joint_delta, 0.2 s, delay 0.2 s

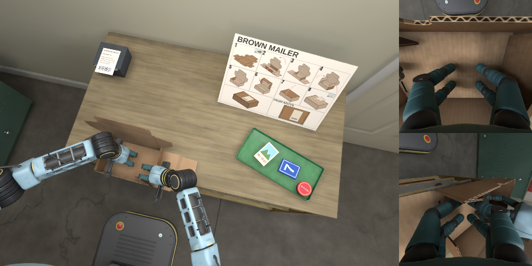R joints 12 35 -33 97 76 -66 -67, 417 -85 859, 3 71 -71, 3 71 71, 4, tips 19 -10 131, 19 9 131, -19 10 131, -19 -10 131. L joints 45 10 -67 75 45 -88 -37, 459 19 838, 0 0 -100, 5 100 0, 35, tips 19 26 131, 19 -25 131, -19 -26 131, -19 27 131. Torso joints 784. Base. Camera 342 -309 1840, 27 6 -96, 21 -98 0

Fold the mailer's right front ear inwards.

R481556552475576476422502t500499500i500503501m500501501r500500500 L496497497486497511497499t500497500i500499501m500501501r500500501 B500500500
